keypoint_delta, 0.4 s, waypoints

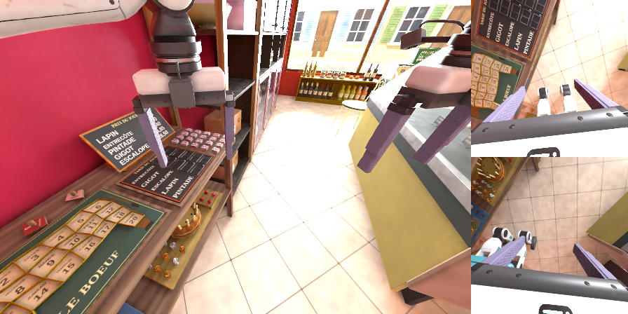R 322 199 249, 0 100 0, 98 0 20, 128. L -84 208 274, 0 100 0, 98 0 20, 128. Base. Head -11 37. Camera 468, 0 61 79, 100 0 0

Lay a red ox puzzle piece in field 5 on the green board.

R500500500 L500500499 B573500500
